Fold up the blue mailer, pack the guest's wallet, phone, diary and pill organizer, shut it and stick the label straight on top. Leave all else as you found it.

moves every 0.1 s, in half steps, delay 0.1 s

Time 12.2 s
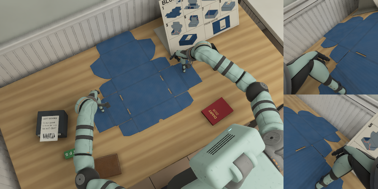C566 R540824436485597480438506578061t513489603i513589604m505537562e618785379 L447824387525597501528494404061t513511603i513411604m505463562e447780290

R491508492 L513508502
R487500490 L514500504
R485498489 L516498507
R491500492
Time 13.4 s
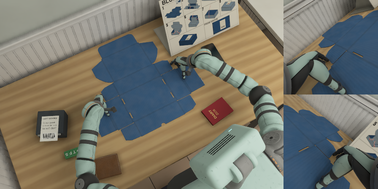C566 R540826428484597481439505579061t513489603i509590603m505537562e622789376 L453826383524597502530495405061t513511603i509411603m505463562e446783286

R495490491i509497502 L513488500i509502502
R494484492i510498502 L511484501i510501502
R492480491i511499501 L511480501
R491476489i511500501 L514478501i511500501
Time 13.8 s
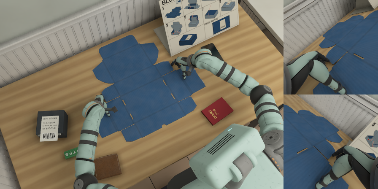C566 R541825428485597481439506579060t513489603i510587604m505537562e623788377 L454824382524597502531494405060t513511603i509413604m505463562e446782285

R488474489i512501501 L515476503i512499501
R484472487i512502500 L521472506i512498500
R479468484i513503500 L523468509i513498500
R472466482i514503500 L529466512i514499500
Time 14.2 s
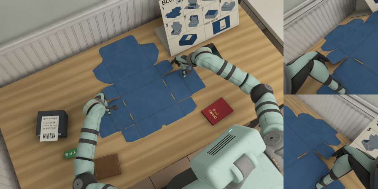C566 R540820427485597482440506580059t513489603i510586604m505537562e623786378 L455820383523597502531495405060t513511603i509412604m505463562e445780285

R469466482 L534468516i514499501
R463474481i514502500 L537474519
R460480481i510500500 L538482520
R460488481 L537488521i505503501
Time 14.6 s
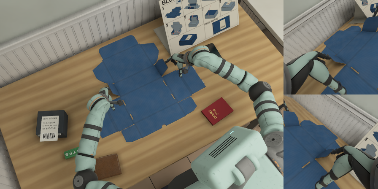C566 R533810423483597482439504579062t513489603i521591604m505537562e620783380 L462810386524597504530496405062t513511603i521408603m505463562e445777289

R463494481i501498501 L535494520i501504501
R472504482i497498501 L530502514i498504501
R476512484i495498501 L527512511i496503501
R470522481i493497501 L533522514i494504501
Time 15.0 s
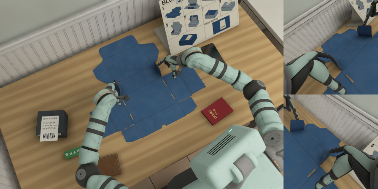C566 R526810420484597481438505578062t513489603i525591603m505537562e614782380 L468809390524597503529496404062t513511603i524409603m505463562e448776294

R461532478i492496501 L540532519i492505501
R458530478i494497500 L542532522i494503501
R461530475i496499500 L542530519i496502500
R468536477i497500500 L537536513i497503500
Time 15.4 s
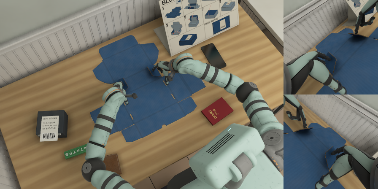C566 R517817416485597480438506578060t513489603i516587604m505537562e608785379 L477817395525597501529494404060t513511603i516413605m505463562e453779299

R476538481i498500499 L529540509i499504500
R488526489i499499500 L517526504i499504501
R500502497i499498500 L502502499i499505502
R516468507i499497501 L485468489i499506502
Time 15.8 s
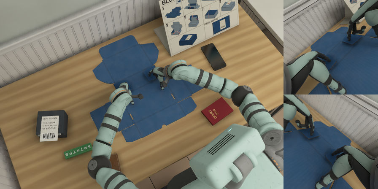C566 R513823413485597480438506578060t513489603i513587604m505537562e603789376 L481823397525597501528494404058t513511603i514417605m505463562e457783302

R534440516i500496501 L469440482i499504501
R552442524i500496501 L453444472
R567458530i500501500 L439458460i500494499
R589462522497498497500i500505499 L430462436496500498500i500491498
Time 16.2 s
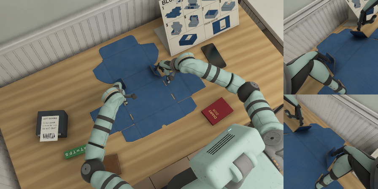C566 R522813418484597480438506578058t513489603i513583605m505537562e609785379 L473814392524597502529495404056t513511603i513421606m505463562e452779298

R610464509493498495500 L429462413492502496500i500491498
R622474499492498494500 L433472399490504498500
R625486493491496492500 L436488394489504496500
R624496489489496491500e590486479 L439498391488504495500
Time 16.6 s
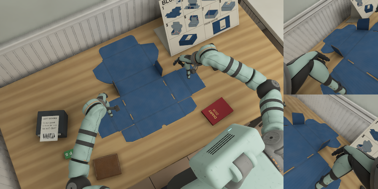C566 R546808419488596477437511577061t513489603i513588604m505537562e629781379 L457807373526597497527489404061t513511603i513411604m505463562e441774281

R622506489488498492500 L439506391485502494500
R614528492489500493500 L442528400486498496500
R600546494492504494500 L450546414489496496500
R561532495493504495500 L472532448
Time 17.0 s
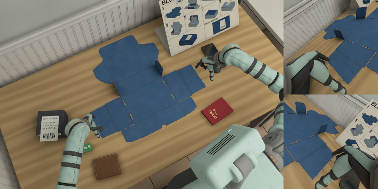C566 R572812417493595470437519575061t513489603i513589604m505537562e649778373 L445812350529595488527480406061t513511603i513411604m505463562e435769261

L490510482
R503500500
hold
R500498497
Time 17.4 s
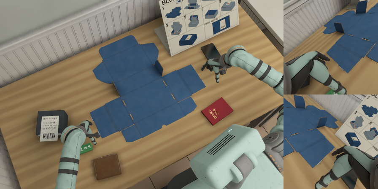C566 R577815417494594468438522576061t513489603i513589604m505537562e654778370 L442815346530595487527478406061t513511603i513411604m505463562e435769255

hold
hold
R500498497 L503496497
hold
hold
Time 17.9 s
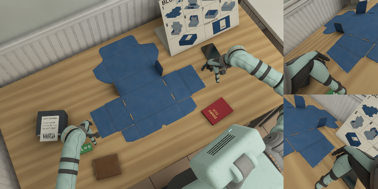C566 R577815416494594468438522576061t513489603i513589604m505537562e654778370 L442815346529595487527478406061t513511603i513411604m505463562e435769255

L500498497
hold
R500506497 L502506499
R499524496 L503524500
R498536494 L503536500
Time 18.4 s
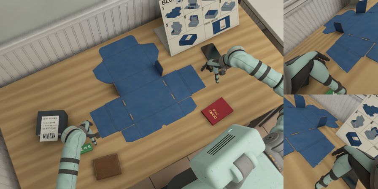C566 R577816416494594468438522576061t513489603i513589604m505537562e654778370 L442816346530595487527478406061t513511603i513411604m505463562e435769255

R498538491 L503540500
R496528493502502499500 L504532502
R492514491 L507516502
R489504491 L514504504
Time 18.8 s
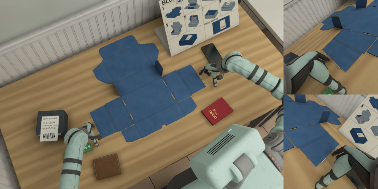C566 R576824415494595468439522576061t513489603i513589604m505537562e653782368 L443824346530595487527478406061t513511603i513411604m505463562e436774256

R487502490 L518502506
R485502492 L516500507
R489502493 L512500505
R493498495498498501500i505501501 L508498504i504500501
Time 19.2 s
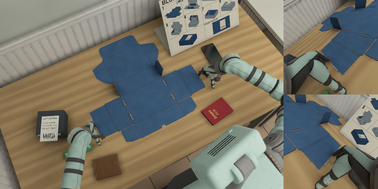C566 R574824414494595469440521577061t513489603i509588603m505537562e652783368 L445824347529595487528479406061t513511603i509411603m505463562e437775257

R493492495 L507492502
R493486495i507501500 L508486501i506499501
R495482494 L508482501
R494478492i508503500e493500504 L511478501i507499500
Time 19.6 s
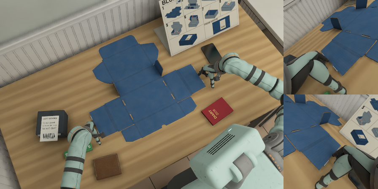C566 R573823414494595469440522577060t513489603i509586604m505537562e652783369 L445823348529595487529478407061t513511603i509412604m505463562e436774257

R492474491i509504499 L514474501i508498500
R488470489i510505499 L517472504
R482468489 L519468507i509496500
R478466487497496505500i511504499 L523466509502504493500i510496500
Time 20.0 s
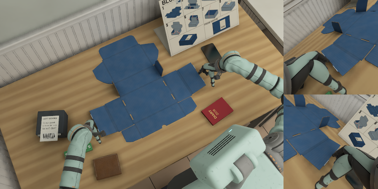C566 R572817413494595469441521578060t513489603i509587604m505537562e652781370 L447818348529595487529479407060t513511603i509414604m505463562e436771258

R476466484492498509500i512505499 L527466511504500486500i511496500
R473470484488502513500i513505499 L532470513506498482500i511496500
R469474482486502517500i514505499 L533474517504498481500i512496500
R488486492483502520500 L514484507506498476500i512497500
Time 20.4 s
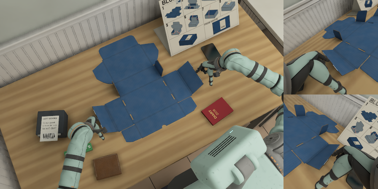C566 R568809411485593466442520579060t513489603i513588604m505537562e651778371 L451810350536593492531480407061t513511603i511412604m505463562e435769258

R524502513480504522500 L477502488508496469500i511497499
R546518524478508524500i506503499 L455518475508494467500i508498499
R552534521480510522500i497502499e520534468 L454532471507492471500i497501500
R539548512481512518500i493500500 L468548477505488475500i492500500
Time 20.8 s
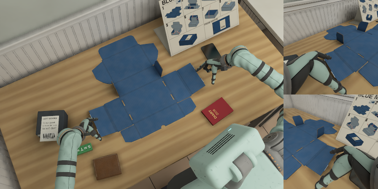C566 R573811414468583454443522579061t513489603i524590604m505537562e655780368 L446811348556583500531479407061t513511603i523411604m505463562e435771253

R515558503485512513500i492499500 L488558489500486479500i491499499
R495548497487512506500i493499500 L507548502496486485500
R478526490489512499500i496499500 L520524512494488492500
R476502487493510495500 L526500512495490497500i499498499
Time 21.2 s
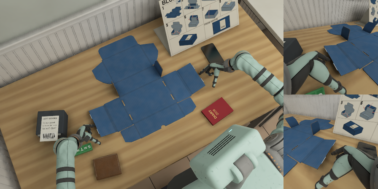C566 R574822414457574449449527582061t513489603i514589604m505537562e655788363 L445822347567574506537473411060t513511603i514414605m505463562e438778251

R481482487496508495500i499500500 L522484508496492498500
R487464490496506498500 L518466506496494498500
R488448492 L514448507i500496499
R484434490500500500500 L516434510498500501500i500495498
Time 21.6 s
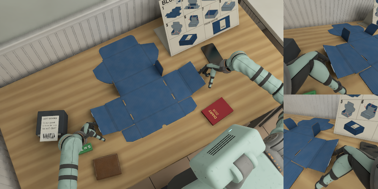C566 R570817412456573448454531583061t513489603i513589604m505537562e655786364 L449817349568573507542469414059t513511603i513414605m505463562e437776252

R475426489503500497500 L524426513i500495498
R466424484505500493500 L534422518497500505500
R455424478507500489500e469460537 L543424523493500514500
R445430473508500485500e457462542 L551430530493500516500
